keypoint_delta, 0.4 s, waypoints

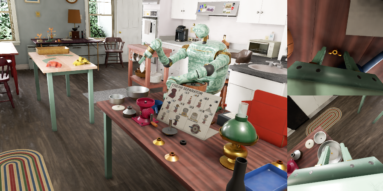R -16 395 2037, -64 77 -1, -1 1 100, 34. L 231 689 1736, 0 100 1, -84 1 -55, 57. Base. Camera 709, 1 32 95, 100 -4 0

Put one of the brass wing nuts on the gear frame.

R500500500 L500505501499500499499501499 B500500500
